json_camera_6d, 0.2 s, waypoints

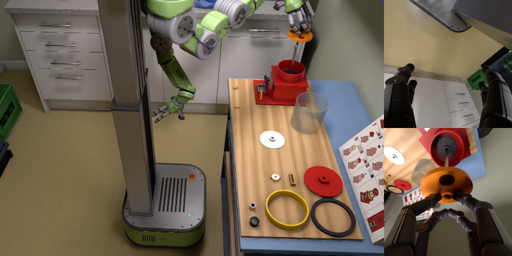R 459 -403 1471, 46 82 34, 55 -57 61, 19, tips 18 -19 146, 18 16 146, -18 5 146, -18 -6 146. L -135 -66 1965, -44 44 79, -82 17 -55, 126, tips 18 74 147, 18 -74 147, -18 -74 147, -18 74 147. Base. Camera 1939, 1 -71 -70
{"right": {"position": [0.459, -0.403, 1.471], "rotation": [-0.697, 0.093, 0.711, 0.550, -0.567, 0.613], "gripper": 0.019, "thumb": [0.018, -0.019, 0.146], "index": [0.018, 0.016, 0.146], "middle": [-0.018, 0.005, 0.146], "ring": [-0.018, -0.006, 0.146]}, "left": {"position": [-0.135, -0.066, 1.965], "rotation": [0.375, 0.883, -0.281, -0.817, 0.172, -0.551], "gripper": 0.126, "thumb": [0.018, 0.074, 0.147], "index": [0.018, -0.074, 0.147], "middle": [-0.018, -0.074, 0.147], "ring": [-0.018, 0.074, 0.147]}, "base": [0.000, 0.000, 0.000]}

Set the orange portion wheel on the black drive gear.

{"right": {"position": [0.459, -0.399, 1.474], "rotation": [-0.697, 0.092, 0.711, 0.545, -0.576, 0.609], "gripper": 0.004, "thumb": [0.018, -0.007, 0.142], "index": [0.018, -0.001, 0.139], "middle": [-0.018, -0.011, 0.138], "ring": [-0.018, 0.009, 0.138]}, "left": {"position": [-0.135, -0.066, 1.964], "rotation": [0.376, 0.884, -0.279, -0.817, 0.173, -0.550], "gripper": 0.126, "thumb": [0.018, 0.074, 0.147], "index": [0.018, -0.074, 0.147], "middle": [-0.018, -0.074, 0.147], "ring": [-0.018, 0.074, 0.147]}, "base": [0.000, 0.000, 0.000]}
